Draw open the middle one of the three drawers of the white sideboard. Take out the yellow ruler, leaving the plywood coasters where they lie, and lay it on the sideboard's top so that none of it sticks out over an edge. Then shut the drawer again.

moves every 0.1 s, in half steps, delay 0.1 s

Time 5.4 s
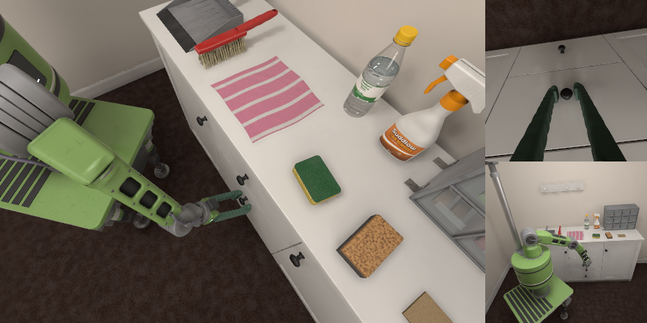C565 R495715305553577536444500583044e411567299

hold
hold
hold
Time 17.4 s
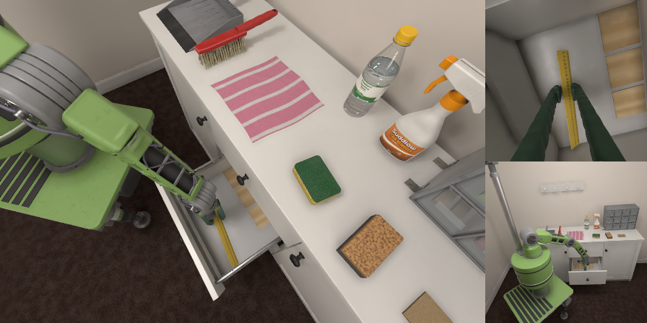C565 R466731291500600500590500543029e416569312

hold
hold
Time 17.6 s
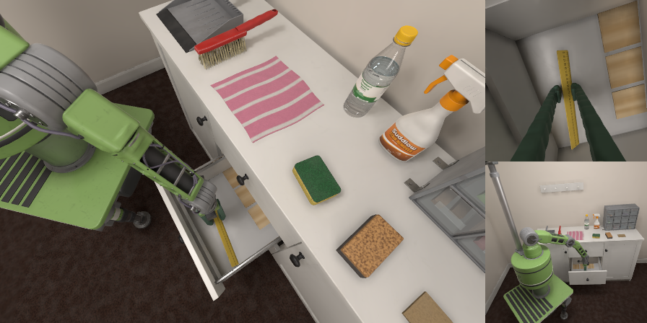C565 R467731291500600500590500543029e416569312

R492512503499500503471
hold
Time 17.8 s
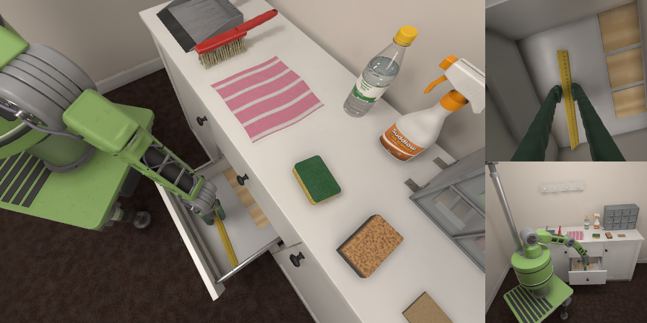C565 R467731291501600500591500543029e416569312

hold
hold
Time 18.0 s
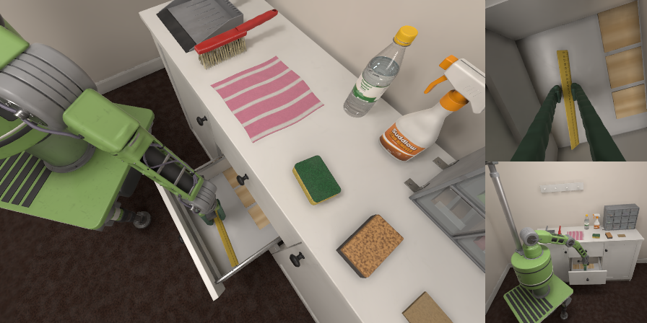C565 R467731291501600499591500542029e416569312

hold
hold
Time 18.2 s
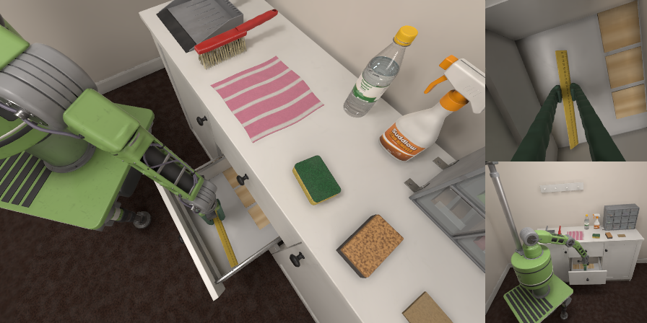C565 R467731291501600499591500542023e416569312

hold
hold
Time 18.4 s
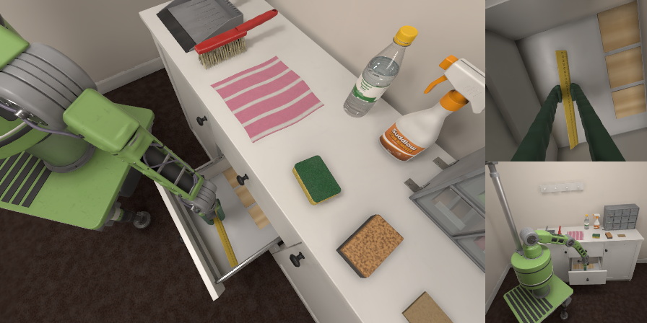C565 R467731291501600499591500542021e416568312

R492514501
R492510501
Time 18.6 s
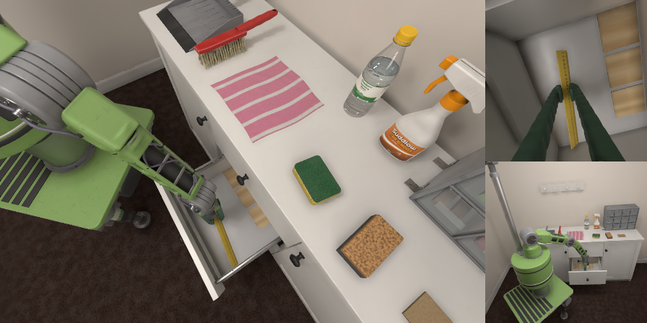C565 R467730291501600499591500542016e417567311

R492504501
R490496501
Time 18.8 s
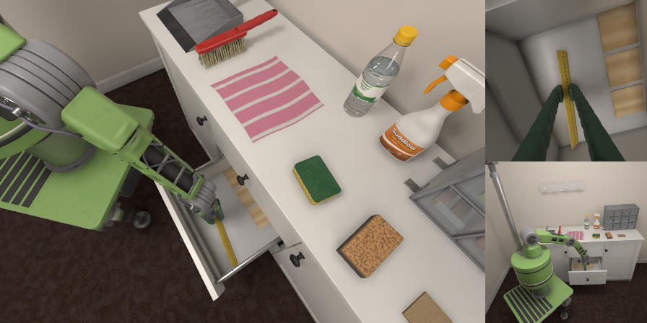C565 R467730291501600499591500542014e417566311

R489490504
R496480501
